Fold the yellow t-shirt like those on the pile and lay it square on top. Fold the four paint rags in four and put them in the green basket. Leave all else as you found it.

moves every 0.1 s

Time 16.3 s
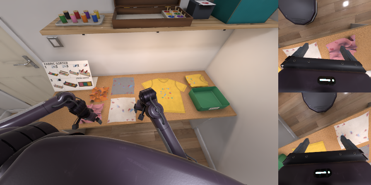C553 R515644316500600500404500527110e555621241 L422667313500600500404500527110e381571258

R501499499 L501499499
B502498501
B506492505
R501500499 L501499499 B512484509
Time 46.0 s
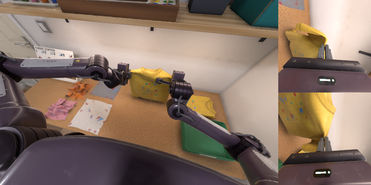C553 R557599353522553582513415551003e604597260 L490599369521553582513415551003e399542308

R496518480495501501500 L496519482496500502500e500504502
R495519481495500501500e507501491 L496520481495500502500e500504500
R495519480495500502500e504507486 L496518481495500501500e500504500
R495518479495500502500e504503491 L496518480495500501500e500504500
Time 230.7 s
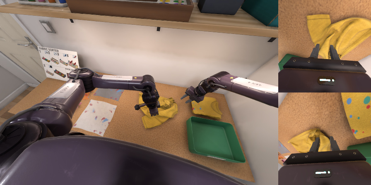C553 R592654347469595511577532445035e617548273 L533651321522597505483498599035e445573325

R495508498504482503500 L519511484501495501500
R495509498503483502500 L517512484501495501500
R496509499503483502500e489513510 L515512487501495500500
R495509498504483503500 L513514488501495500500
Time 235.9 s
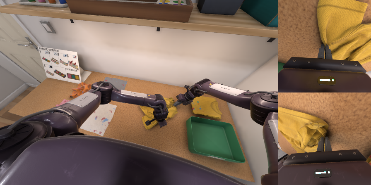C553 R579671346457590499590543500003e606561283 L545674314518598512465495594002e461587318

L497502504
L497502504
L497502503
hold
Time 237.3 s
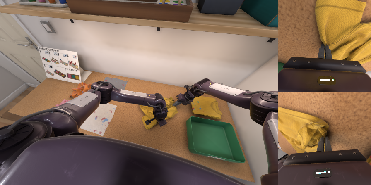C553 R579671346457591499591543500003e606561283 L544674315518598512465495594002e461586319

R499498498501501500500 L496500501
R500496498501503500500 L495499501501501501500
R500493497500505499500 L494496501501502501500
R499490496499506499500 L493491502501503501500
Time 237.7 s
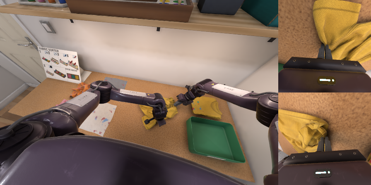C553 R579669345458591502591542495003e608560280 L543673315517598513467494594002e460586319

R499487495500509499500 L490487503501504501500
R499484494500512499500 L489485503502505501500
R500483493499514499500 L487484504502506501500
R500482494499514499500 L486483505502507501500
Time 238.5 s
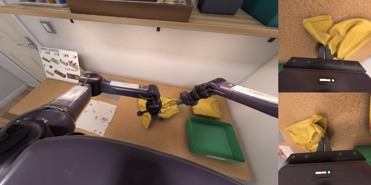C553 R579655341465592516583538461003e622554266 L532660320515598515484487598002e450578323

R498484497500514499500 L484484508503506501500e488486505
R498485496500514500500 L484485508504505501500e487488504
R497485496501514500500 L484485508504504501500e488483505
R496485497501513500500 L484485508503504501500e489479505
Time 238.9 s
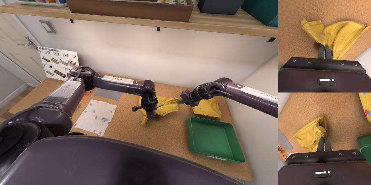C553 R578648340471592524572538442003e626552260 L525652324515597520493481598002e444571326

R494485498501513500500 L484485509503504501500e489482503
R494486498500513499500 L483486510504504501500
R494486498500513499500 L483486510504504502500
R493486498501514500500 L483486511504504501500e488484500
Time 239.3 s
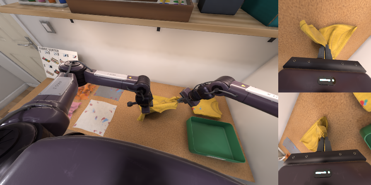C553 R576642339477592531559538429003e627550258 L518646329515596524499476597002e438564327

R492487498501514500500 L483486511504504501500e487478501
R491486499500513500500 L483486512503504501500e485482499
R491487499500513499500 L483486512503504501500
R490487500501513499500 L483487513504504501500
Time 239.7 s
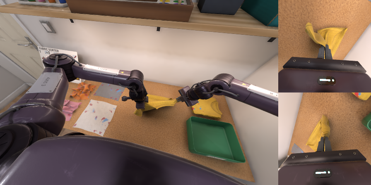C553 R573636339484592535543539418003e627549258 L511640335515595528505471596002e431556326

R490487500501514500500 L482487513504504501500
R490489500500514500500e494495512 L482487513504504501500
R491490500500512499500e493494514 L484488513504503501500
R492491501501511499500 L485491512503503502500
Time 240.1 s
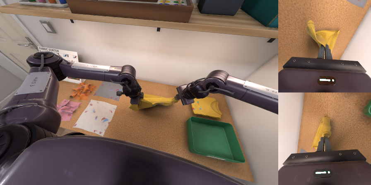C553 R569632340492592538526539412003e625548262 L504635341516593532511466593002e423553324

R493492501501509499500 L487492510502503501500
R494494500500507500500 L490493507502502501500
R497496500500505500500 L493496504502501501500
R499498499500503499500 L496498502
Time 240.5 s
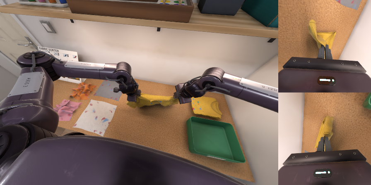C553 R566629340495592540518540410003e624547265 L501633344516592534514463592002e418552322

hold
R501499499 L498499499
hold
L499500499
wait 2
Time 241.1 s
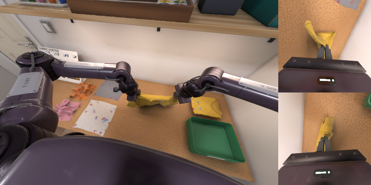C553 R566629340496592540517540410003e623547265 L501633345516592534514463592002e418551321

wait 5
R501499499500501500500 L498499500501500501500
R500497499501502500500 L498497501502500501500
R499494500503503500500 L498493503503500500500
R498491501505504499500 L497490506505500500500
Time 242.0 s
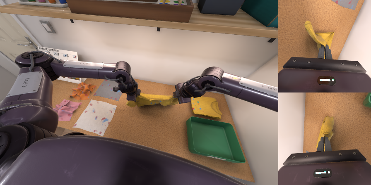C553 R565628341497591542514542410003e623547265 L500631346516592537514461591002e417551321

R496487502506505499500 L496487510506500500500
R495484504507506500500 L496484512508500500500
R495483505508507500500 L497481514509501500500
R495481506509508500500 L497480516510501501500
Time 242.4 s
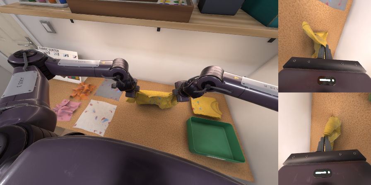C553 R563622343501586551507551414003e623546266 L499625351517587546515451586002e415549320

R495479507510508500500 L497479517511500500500
R496479507509508500500e494493508 L497478516511500500500e497493498
R497480507509509500500e493492509 L498478515510501500500e498490498
R497480508510509500500 L499478515510501500500e497494498
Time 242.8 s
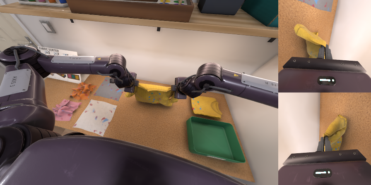C553 R561612347508578562496563422003e620543269 L499615359518579559516438577002e413545319

R498480508509508500500 L499478515511500500500e498497498
R498479508509508500500 L500479515511500500500e499497499
R500479508510509500500 L501479514510501500500e498497498
R501478508510508500500 L502478514510501500500e499496499
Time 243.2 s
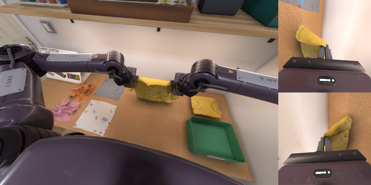C553 R561604351516568572486573433003e617540273 L499607366519569570517427567002e412544318

R502478508509505499500 L502477514510500499500
R504478508509502498500 L503477513510500498500
R504478509509501498500 L504477513509500498500
R504479510508500498500 L504477513509499498500
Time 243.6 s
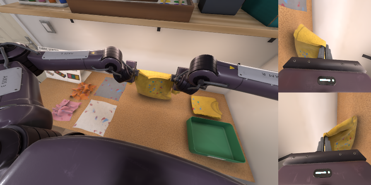C553 R562594355520557579485582445003e616538274 L500597372521558579515418556002e411542317

R504479511508500497500 L504477514509499498500
R504478512509501497500 L504478514509500498500
R504477513509501498500 L503478513509500498500
R504477513509500498500 L503477513509500498500e498496498
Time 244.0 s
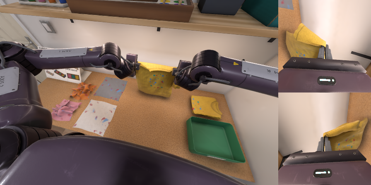C553 R563585361523546586488589455003e616536273 L502587379522546586512411544002e410541316

R505477514509500498500 L503477513509500497500e497494497
R505477514509500498500 L504477512509500497500
R505478514508500498500e501491496 L503478512508500498500
R504480513508500498500 L503480511507500498500
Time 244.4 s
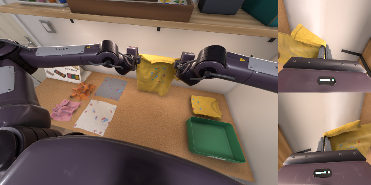C553 R565575368524534591491594467003e617534272 L503577385524534591509406533002e408539315

R503483510507500498500 L502484508506500499500
R503488507505500498500 L501487506505499499500
R503491505 L501491504504499499500
R502494502502500500500 L502495501
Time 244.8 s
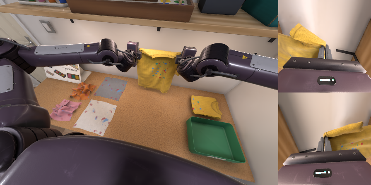C553 R566570372524527593493596474003e617531271 L504572389524527593507404526002e408538315

R501497500 L501497500501500499500
hold
hold
L500500498
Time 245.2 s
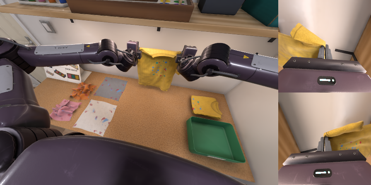C553 R566569373524526594493597475003e617531270 L505571389525526593507403525002e408538315

hold
hold
hold
hold
